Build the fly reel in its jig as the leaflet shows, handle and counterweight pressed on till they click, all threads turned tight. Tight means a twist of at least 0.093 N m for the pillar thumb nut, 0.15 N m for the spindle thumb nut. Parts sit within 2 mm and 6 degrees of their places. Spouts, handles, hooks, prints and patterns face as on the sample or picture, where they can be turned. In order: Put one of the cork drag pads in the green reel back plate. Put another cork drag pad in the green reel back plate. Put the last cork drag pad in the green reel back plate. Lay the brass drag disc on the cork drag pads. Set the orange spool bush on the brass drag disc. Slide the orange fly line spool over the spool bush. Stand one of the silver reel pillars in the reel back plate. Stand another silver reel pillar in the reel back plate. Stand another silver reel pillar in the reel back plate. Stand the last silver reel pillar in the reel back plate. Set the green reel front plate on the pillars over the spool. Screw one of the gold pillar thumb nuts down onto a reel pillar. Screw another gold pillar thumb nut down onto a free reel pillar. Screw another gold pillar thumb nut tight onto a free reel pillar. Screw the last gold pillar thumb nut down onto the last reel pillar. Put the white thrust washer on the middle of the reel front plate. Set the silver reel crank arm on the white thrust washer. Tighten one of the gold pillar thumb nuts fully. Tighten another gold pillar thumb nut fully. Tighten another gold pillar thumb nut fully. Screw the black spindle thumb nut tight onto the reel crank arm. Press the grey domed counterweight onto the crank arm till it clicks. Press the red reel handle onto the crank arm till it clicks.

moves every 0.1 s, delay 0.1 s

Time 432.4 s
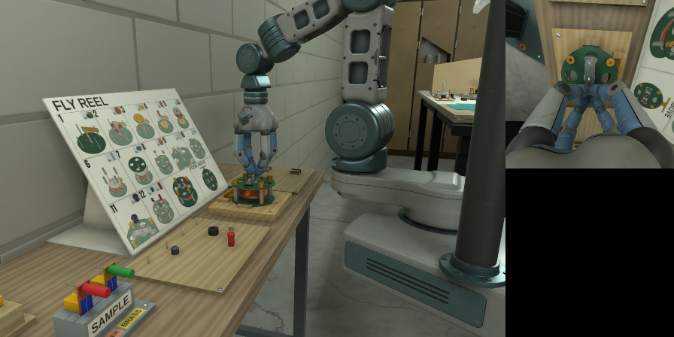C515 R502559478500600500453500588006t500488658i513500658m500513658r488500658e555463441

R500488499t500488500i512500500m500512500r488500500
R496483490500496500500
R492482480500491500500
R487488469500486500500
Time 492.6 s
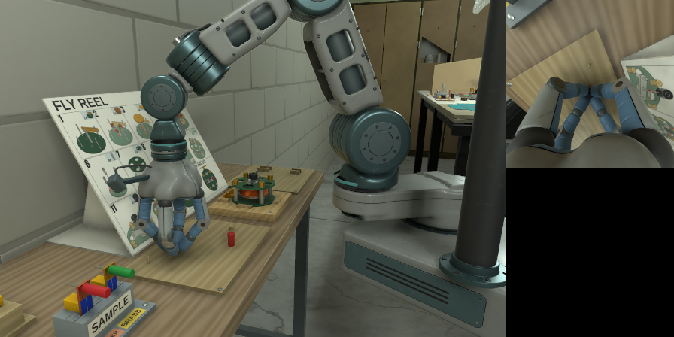C515 R465575406500600500502500600011t500484654i515500654m500514654r486500654e524469412

R506467512500498500500
R513465523500496500500
R518469532500493500500
R521475539500491499500
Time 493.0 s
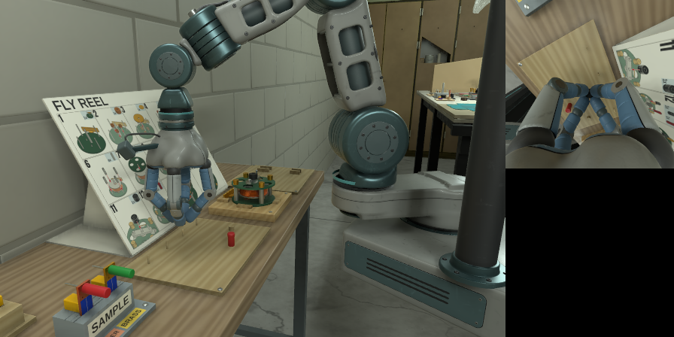C515 R470561415499600500496500600011t500484655i514500654m500514654r486500654e535465416

R523481543500491499500
R524488545500491499500
R525493545500490499500
R525497545500490499500
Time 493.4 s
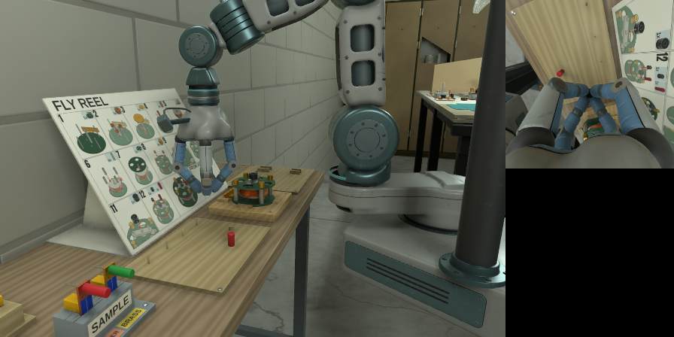C515 R480555433500600500482500598011t500484655i514500654m500514654r486500654e546463424

R525499546500490500500
R526500546500491500500
R525500545501491499500
R523500542501491499500
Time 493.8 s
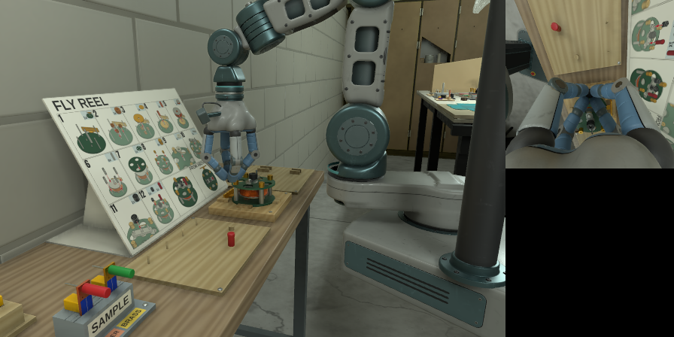C515 R491555453500600500468500595011t500484655i514500654m500514654r486500654e554463430

R521500538500491500500
R516500529500494500500
R510500518500496500500r505501497
R504500508i496501498r505501497
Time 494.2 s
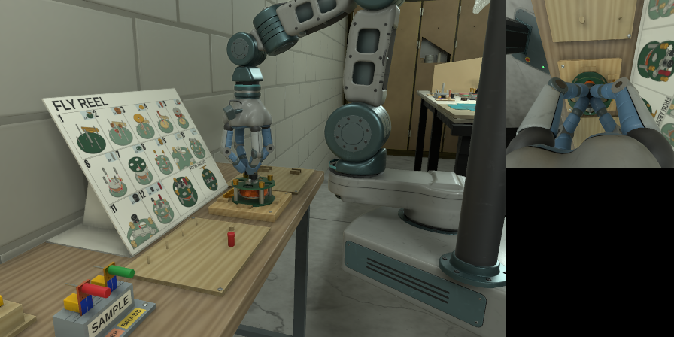C515 R498555465499600499459500591010t500484655i514500654m500514654r486500654e558464435

Ri496501498r505501497
R500500500501500499500t500500499i497501499m500498500r503501499
Rt500498501i500501500m500501501r500501500
Ri500501500r500501500
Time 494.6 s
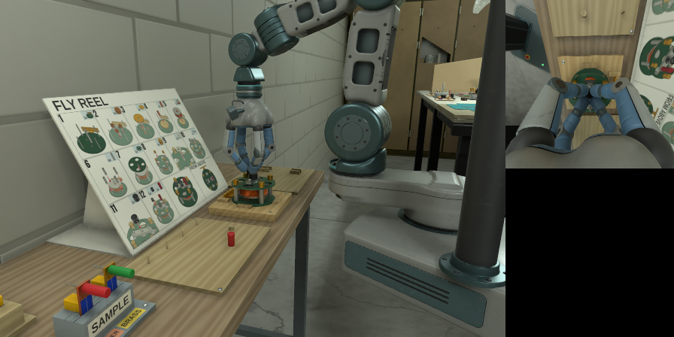C515 R498555466500600500459500591012t500483655i515500654m500514654r486500654e557464435

hold
R500505501t500501500i498500500m500499500
R499509501
R500510500r502500500
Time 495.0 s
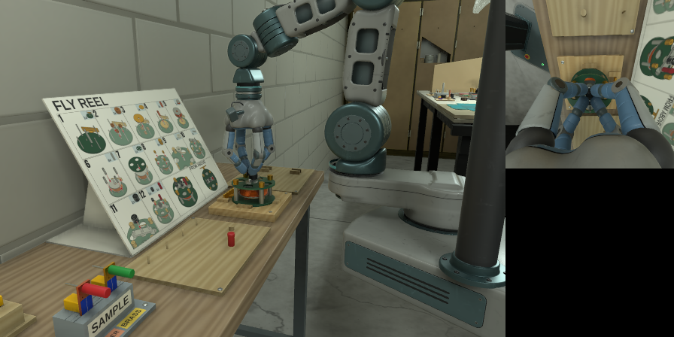C515 R498557466500600500459500591012t500483655i515500655m500515655r485500654e556463435

R500508500t500501500m500498499
hold
Rt500501500i498500499
R500500500i497500499m500498499r503500499
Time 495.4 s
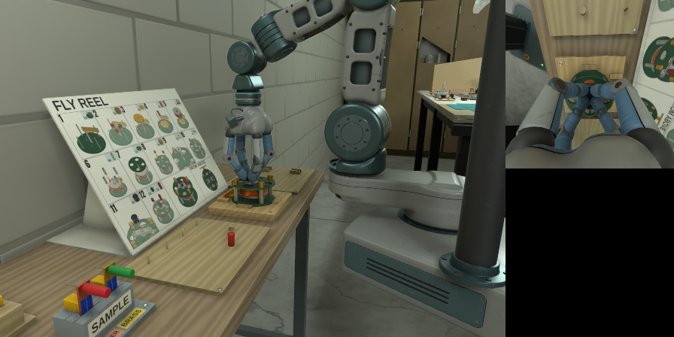C515 R498559466500600500459500591011t500484656i515500655m500514655r485500655e556463436

Rt500501500
hold
R500502500t500502500m500498500
R500503500t500502499
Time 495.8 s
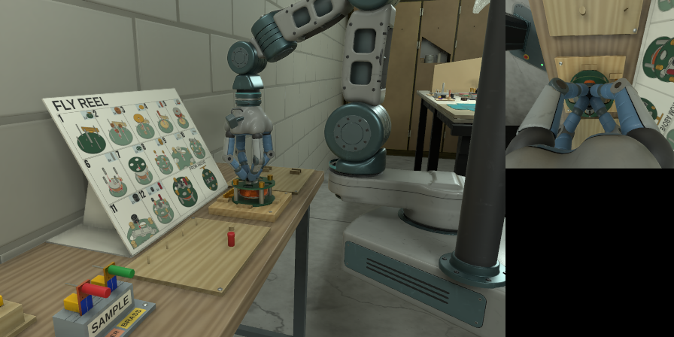C515 R498559466500600500459500591010t500484656i515500655m500514654r486500655e555463436

Ri497500499
Rm500498499
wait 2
Rt500501500i498500500m500499500r501500500
Rt500501500i500500499m500500501r499500500
Rt500498500i502500500m500502500r498500500
Rt500495500i505500500m500505500r496500500
Rr496500500
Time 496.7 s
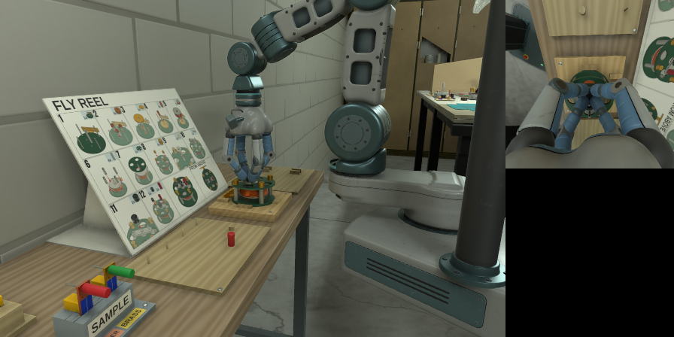C515 R498560466500600500459500591013t500483656i516500655m500515655r485500655e555463436

Rt500497500i503500500
Rr496500501
Rr496500501
R500498501
R500494500r496500502
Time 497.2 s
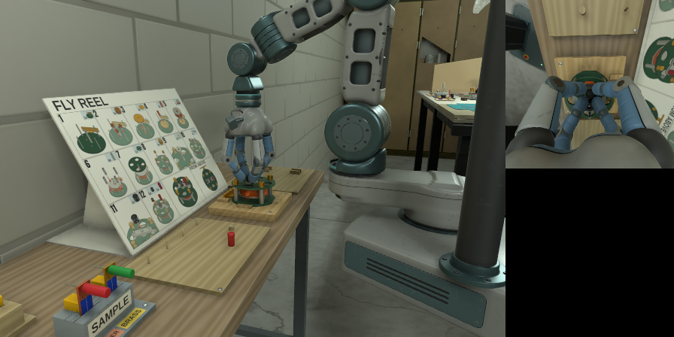C515 R498560466500600500459500591019t500480656i519500655m500518655r482500655e555463436

R501491500
R500491500i501500500m500502500
R500493500t500498501i503500501m500504501r498500501
Rt500497502i504500502m500504502r498500501
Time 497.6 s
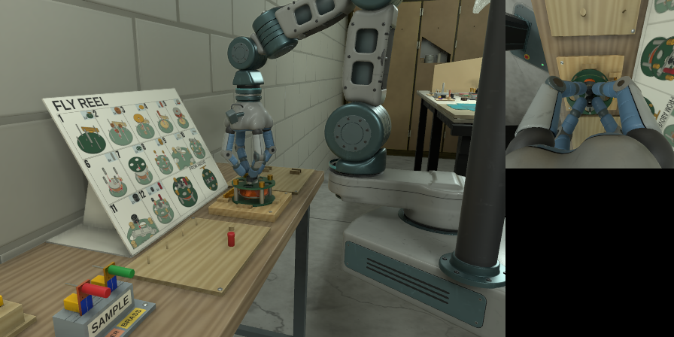C515 R498556466500600500459500591021t500479656i520500655m500520655r479500656e557463435

Rm500504502r497500501
Rt500498501
Ri502500501
Rt500505500i496500501m500496501r504500501
Ri496500500
Rt500505500i495500500
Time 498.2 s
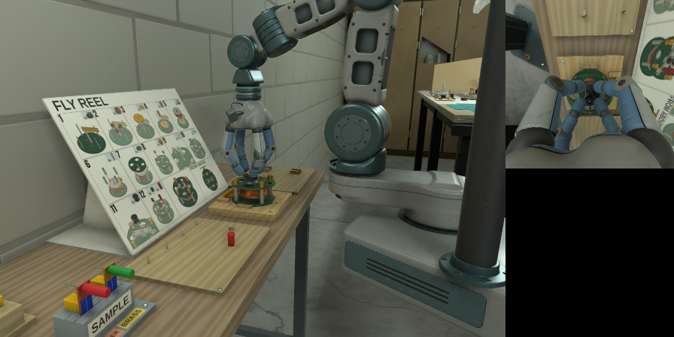C515 R498556466500600500459500591024t500479658i522500658m500522657r478500658e557463435

Rt500505500i494500500m500494500r506500500
Rt500505500i495500500m500494500r506500500
Rt500505500i495500500m500494500r506500500
Rt500506500i494500500m500494500r506500500
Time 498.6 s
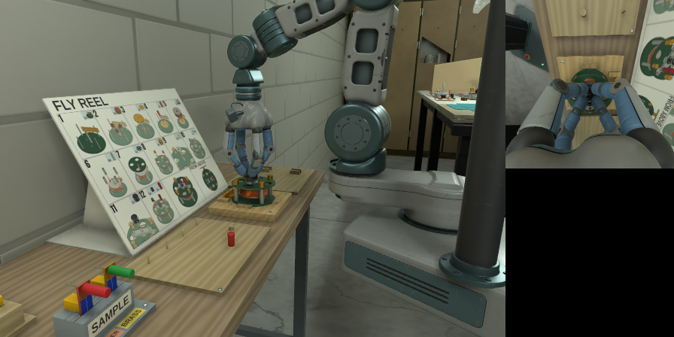C515 R498556466500600500459500591011t500485658i516500658m500515658r484500658e557463435

Rt500506500i494500500m500494500r506500500
Rt500506500i494500500m500494500r506500500
Rt500506499i493500499m500493499r507500499
R500502500t500505498i494500497m500494497r507500497
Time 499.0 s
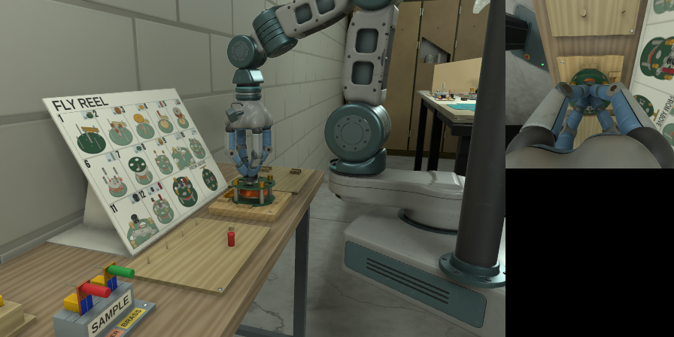C515 R498556466500600500459500591003t500489659i512500659m500511659r488500659e557463435

R500506500t500507496i491500495m500491495r510500495
R500506500
R500503500t500507497i491500496m500491496
Rt500509496i488500494m500488494r512500494
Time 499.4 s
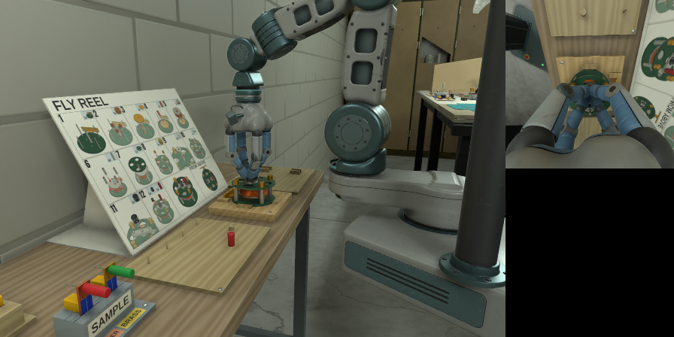C515 R498557466500600500459500591001t500490658i511500659m500510659r489500659e556463435

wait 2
R500505500
R500508500
R500510500
R500513500
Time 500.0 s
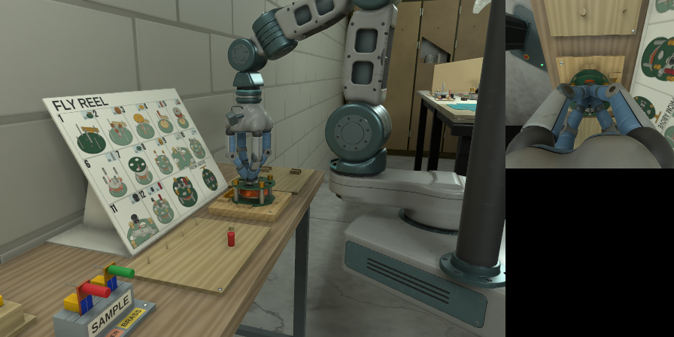C515 R498558466500600500459500591001t500491659i511500659m500510659r489500659e556463435

R500515500
R500517500
hold
hold
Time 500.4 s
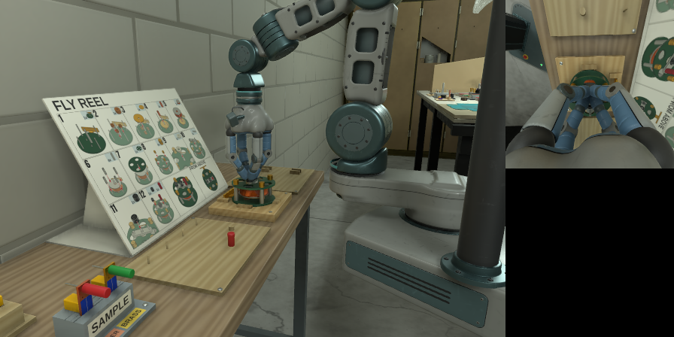C515 R498558466499600501459499591001t500491658i511500659m500510659r489500659e556463435

R499512501
R500508500
R500504500
R500501500
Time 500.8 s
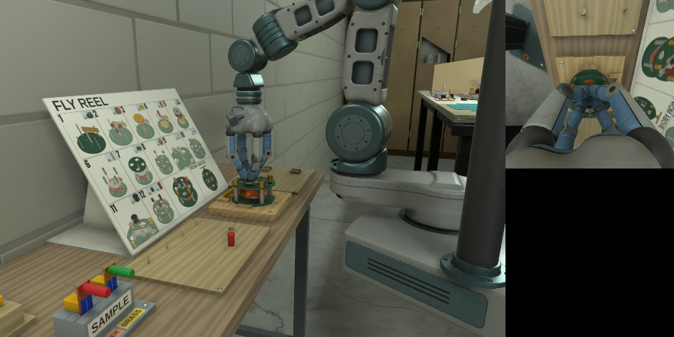C515 R498558466500600500459500591001t500490659i511500659m500510659r489500659e556464435

R500500500
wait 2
Rt500507497i491500496m500491496r510500495
Rt500503498i496500498m500495498r505500497
Rt500496499i504500499m500504499r497500499
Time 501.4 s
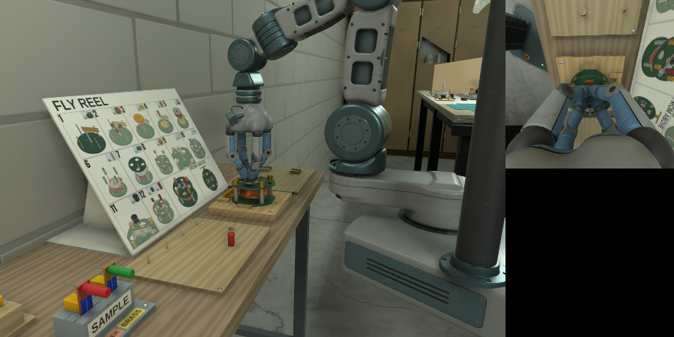C515 R498558466500600500459500591002t500490659i511500659m500511659r489500659e556463435

Rt500489499i510500499m500510499r490500499
Rt500490499r491500499
Rm500507499r493500499
hold
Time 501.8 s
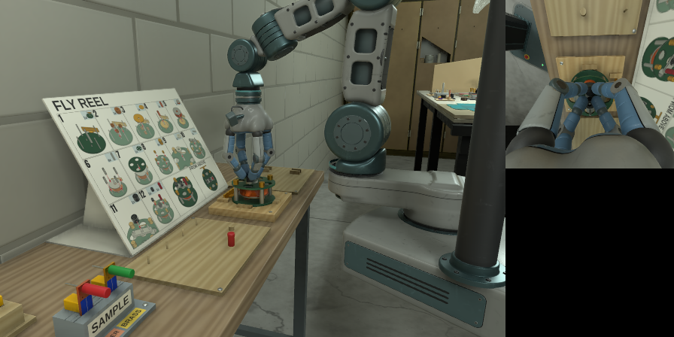C515 R498558466500600500459500591020t500480658i520500658m500519658r480500658e556463435

hold
R500499500
R500494500
R499489497
R497488482
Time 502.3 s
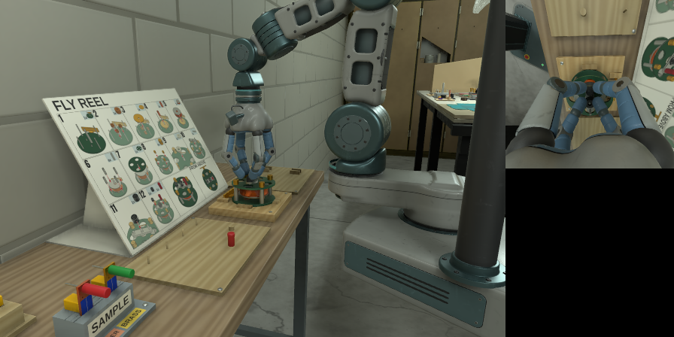C515 R498556466500600500459500591022t500479658i521500658m500521657r479500658e557464435

R495489464e507501481
R493493451500501500500
R492498446
R492501445
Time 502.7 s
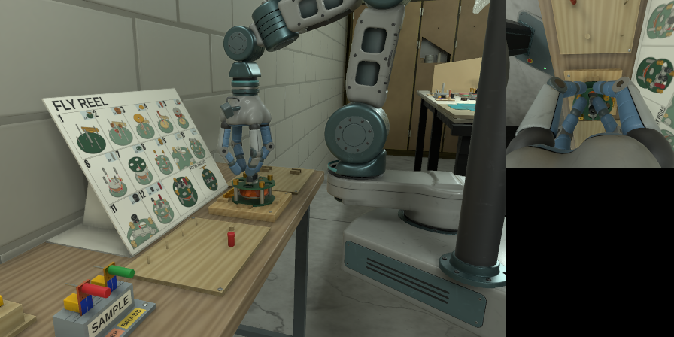C515 R495552450500600500459500591022t500479658i521500658m500521657r479500658e560464426

R492502445
R492506446
R493511450
R494516459
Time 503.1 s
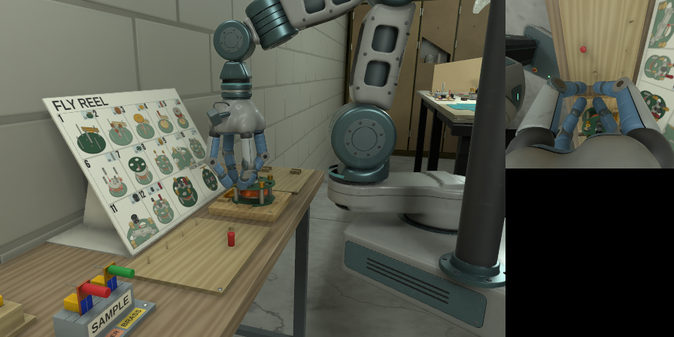C515 R492554427500600501460500591022t500479658i521500658m500521657r479500658e558464420

R495519468
R497519480499501501500
R499517489
R500510496
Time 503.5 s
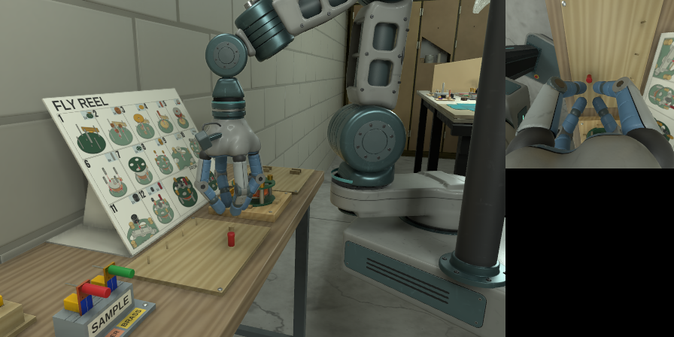C515 R490562415500600500460500592022t500479658i521500658m500521657r479500658e553463417

hold
hold
hold
hold
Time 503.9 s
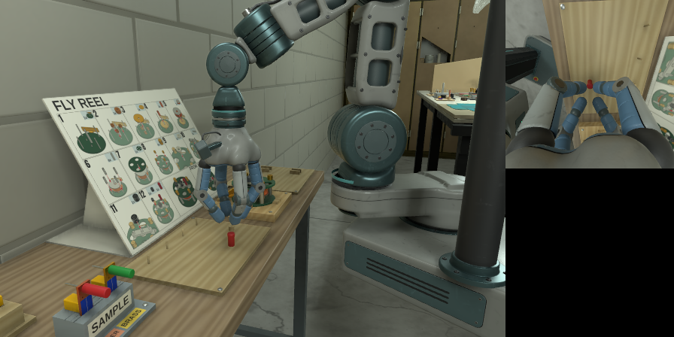C515 R490564414500600500460500592022t500479658i521500658m500521657r479500658e553463417

R500507501t500499500m500501500r499500500
R500514501
R500520501
R500522500
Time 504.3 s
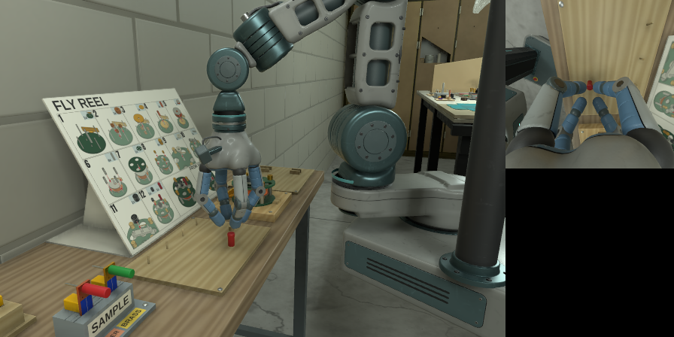C515 R490568414500600500460500592024t500478658i521500658m500521657r478500658e550463417

R500518500
R500511500
R500505500
hold
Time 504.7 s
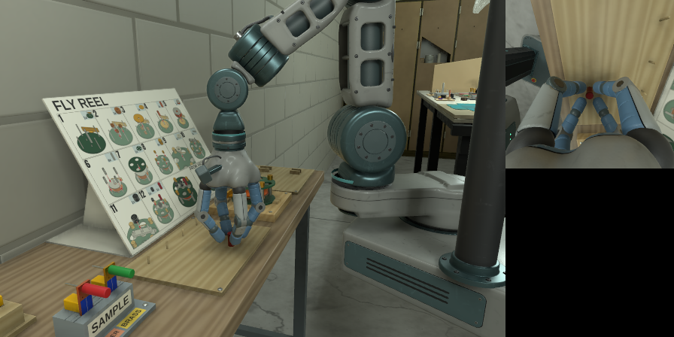C515 R490574414500600500460500592024t500478658i521500658m500521657r478500658e546463417

hold
hold
Rt500505500i494500499m500495500r505500500
hold
Rt500505500i494500500r505500500
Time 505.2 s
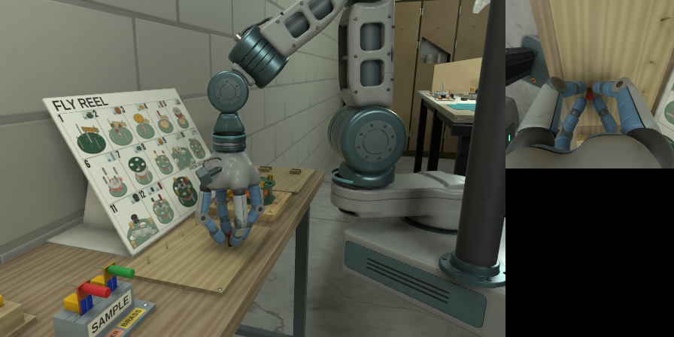C515 R490574414500600500460500592018t500482658i518500657m500519657r481500658e546463417

Rt500506500i495500500m500495500r505500500
Rt500505500i495500500m500495500r505500500
Ri497500500m500495500r503500500
Rt500504498i494500497m500495497r506500497
Rt500509494i486500492m500486492r515500492
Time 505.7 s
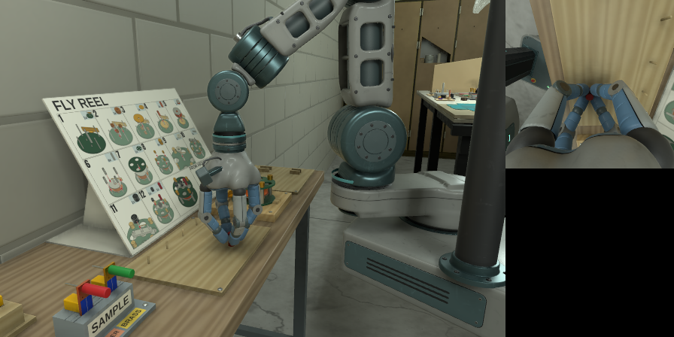C515 R490574414500600500460500592011t500485659i514500658m500515658r484500659e546463417

Rt500515491i478500486m500479486r522500486
Rt500515491i478500486m500478486r522500486
R500497500t500514492m500479487
R500492500
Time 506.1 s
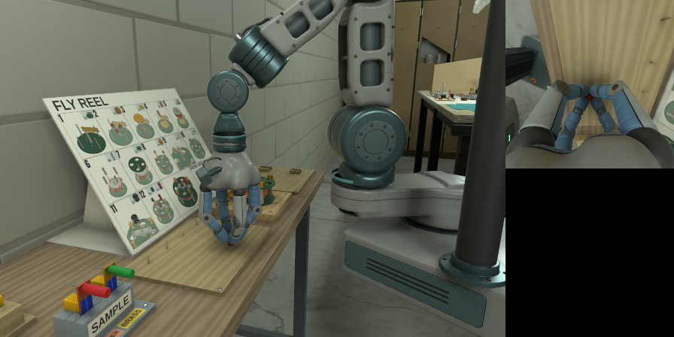C515 R490574414500600500460500592008t500487657i513500657m500514657r486500657e546463417

R501483503
R502472507
R503465516
R505465526
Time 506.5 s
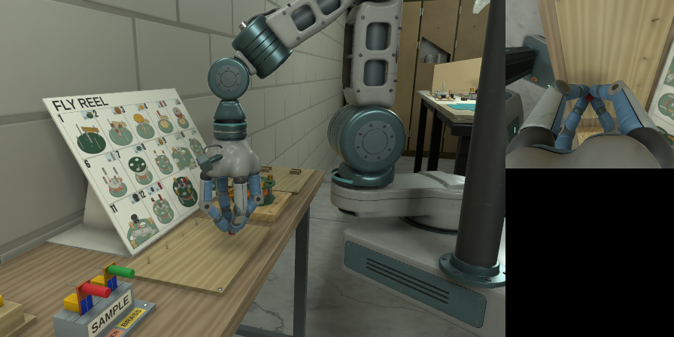C515 R490565416499600500460500592008t500487657i513500657m500514657r486500657e554463418

R506469536
R508475543
R509482547
R509488549501499499500
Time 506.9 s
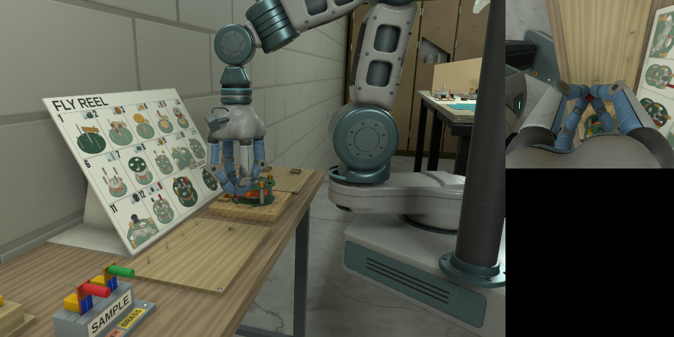C515 R493553432499600500460500592008t500487657i513500657m500514657r486500657e562464423

R510494550
R510498550
R510499550
R510500550500500500500
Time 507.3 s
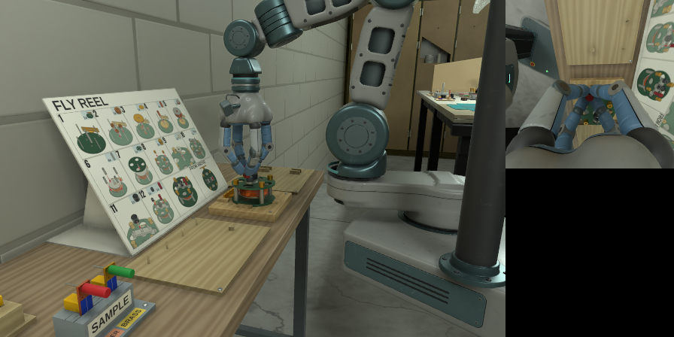C515 R498551453500600500459500591008t500487657i513500657m500514657r486500657e562464429

R510500549
R509500546
R507500536
R504500525
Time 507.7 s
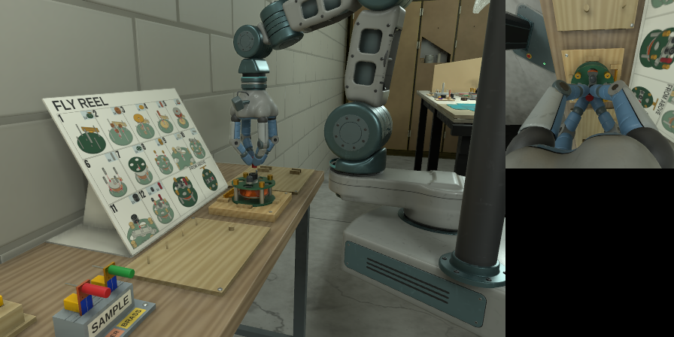C515 R502551473500600499459501591008t500487657i513500657m500514657r486500657e559464437

R502500514
R501500506
hold
hold
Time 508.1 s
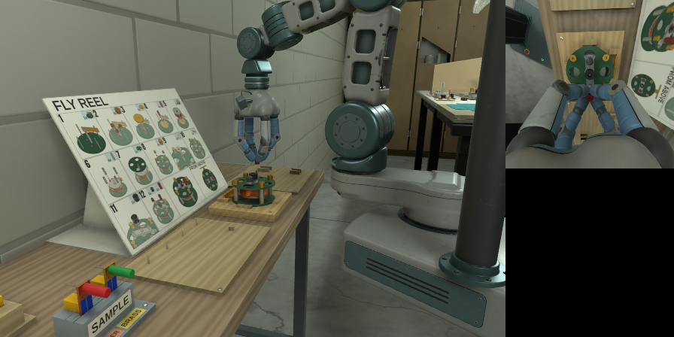C515 R503551478500600500459500591008t500487657i513500657m500514657r486500657e559463438

hold
R500506500
R499511500
R499511500
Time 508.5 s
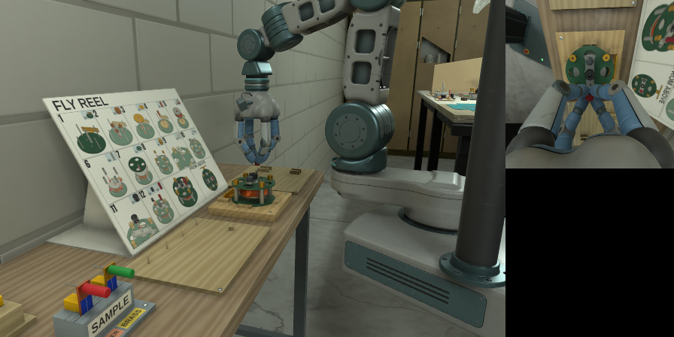C515 R503553478500600500459500591008t500487657i513500657m500514657r486500657e558463439

R500509500
hold
hold
hold
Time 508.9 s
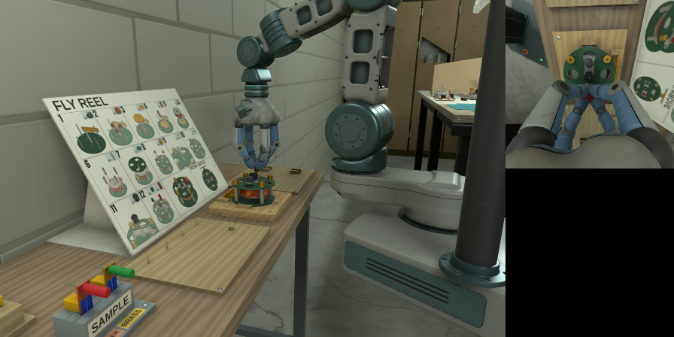C515 R502555478500600500459500591008t500487657i512500657m500514657r486500657e557463439

R500505500t500519488i471500479m500471479r530500479
R500511500t500521487i468500477m500469477r532500477
R500512500m500468477
R501509500r532500477
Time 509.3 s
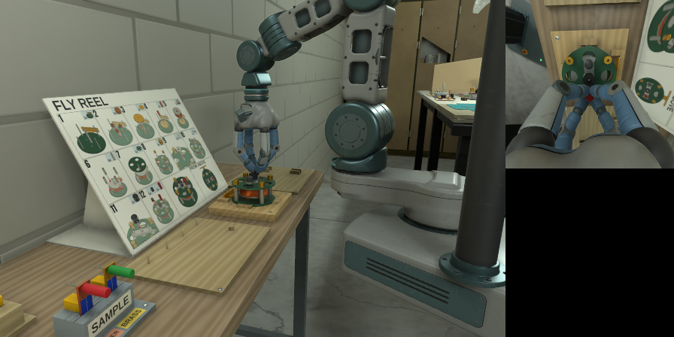C515 R502559478500600500459500591006t500487656i512500657m500513656r486500657e556463440

R501510500
R500513500
R500516500t500521487m500469478
R501518500
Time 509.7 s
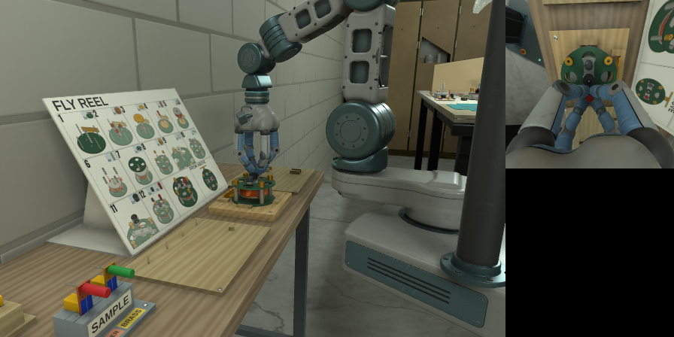C515 R502559478499600501459499591006t500488656i512500656m500513656r487500656e555463441

hold
R500517501
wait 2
R500512500
R500506500
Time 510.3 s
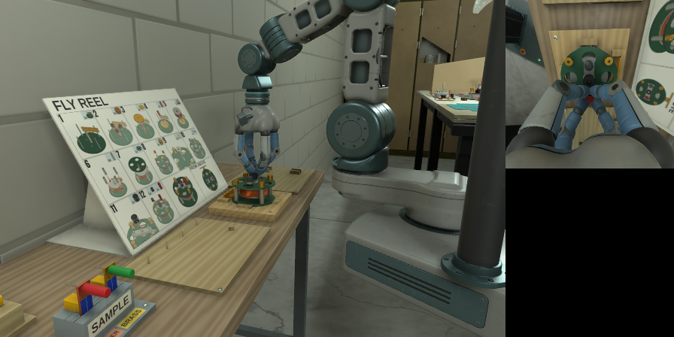C515 R502559478499600500459499591005t500489655i512500656m500513656r487500656e555463441

R500502500
R500498500
R501497501
hold
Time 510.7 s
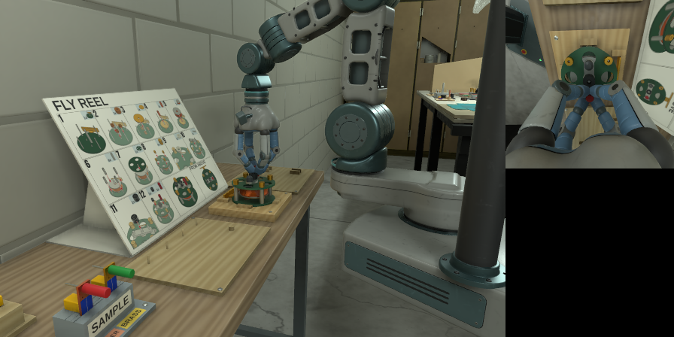C515 R502559478500600500459500591006t500488656i512500657m500513656r487500656e556463440

hold
R500498500
Rt500516490i475500483m500476484r525500484
Rt500506497i491500495m500491495r509500495
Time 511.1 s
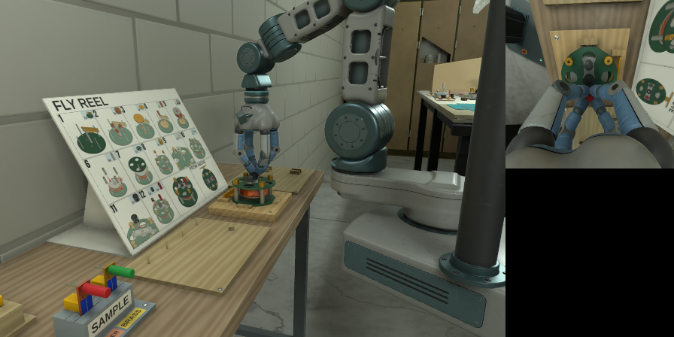C515 R502559478500600500459500591006t500488656i512500657m500513656r487500656e556463440

Rt500499500i501500500m500501500r499500500
Rt500497500i503500500m500503500r497500500
Rt500495500i504500500m500504500r495500500
Rt500489501i510500500m500509500r490500500
Rt500488501i510500500r492500500
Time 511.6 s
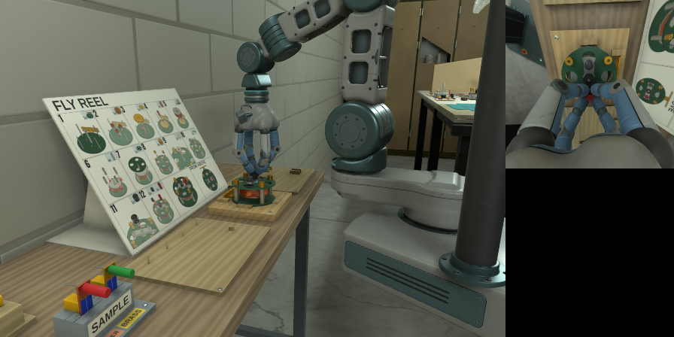C515 R502558478500600500459500591015t500484656i517500657m500517657r483500657e556463440

Rt500493501i507500500
Rt500498500
Rt500501500
hold
R500495500
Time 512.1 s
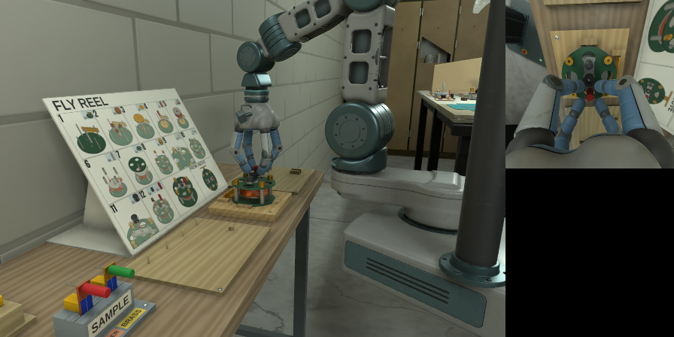C515 R502558478500600500459500591031t500475657i525500657m500525657r476500657e556463440

R501488500
R502478500
R503470499
R509466497
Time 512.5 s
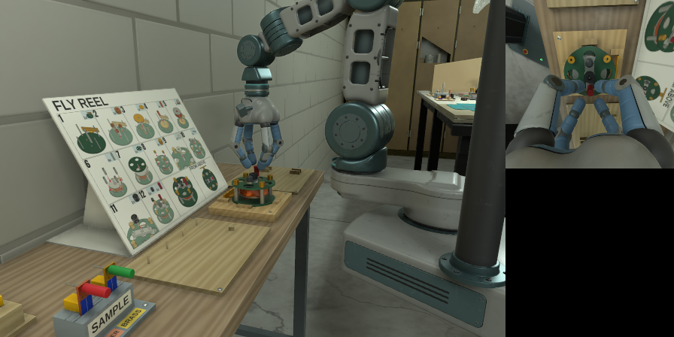C515 R503552478500600500459500591030t500475657i525500657m500525657r476500657e559464438

R517466494
R522468492
R522471492
R517479494
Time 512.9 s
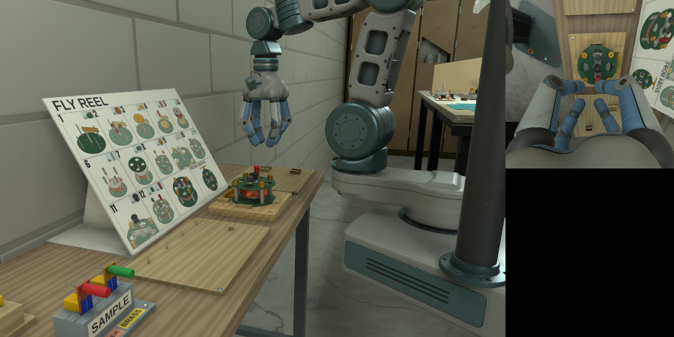C515 R510537476499600500459499591030t500475657i525500657m500525657r476500657e569466431

R512486496
hold
R502498499
R500500500
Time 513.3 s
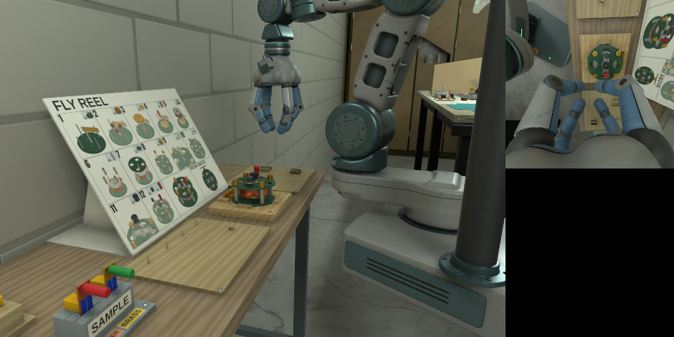C515 R514532474500600500459500591030t500475657i525500657m500525657r476500657e571466430

hold
hold
hold
hold
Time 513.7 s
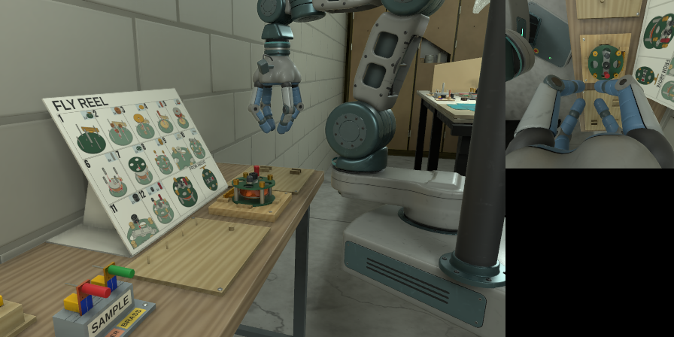C515 R514532474500600500459500591030t500475657i525500657m500525657r476500657e571466430

hold
hold
hold
hold
